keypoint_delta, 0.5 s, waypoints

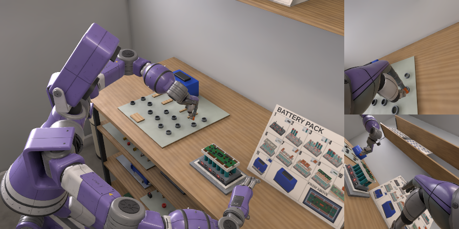R 223 953 861, 52 67 52, 15 -68 72, 96, tips 15 -12 123, 21 106 124, 4 106 125, -13 107 122. L 61 1000 1416, 2 100 3, -49 4 -87, 0, tips 13 -40 123, 16 -56 126, 6 -45 63, -10 -43 55. Base. Camera 1105, -2 57 82, 100 3 0

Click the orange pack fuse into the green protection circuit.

R500501500t500500500i500500500m500500500r500500500 L541474376503499507510498502t509471486i506529484m500500500r500500500 B500500500
